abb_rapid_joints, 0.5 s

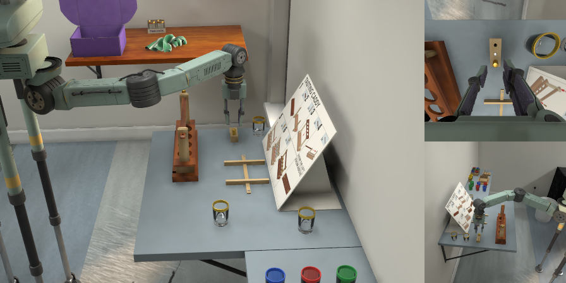R joints 26 99 -91 68 -81 93 -47, 850 94 89, 0 0 -100, 100 -1 0, 32. Torso joints 617. Base. Camera 746 -1567 942, 1 87 -49, 100 -3 -2
MoveAbsJ [25.6,99.2,-91.0,67.8,-81.1,92.8,-47.2], vmax, fine, tool0;
g_MoveTo 32.4;
Set_torso [617.3];
Set_base [0.0,0.0,0.0];

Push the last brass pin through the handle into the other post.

MoveAbsJ [25.7,97.4,-92.2,68.5,-82.3,90.9,-46.8], vmax, fine, tool0;
g_MoveTo 20.9;
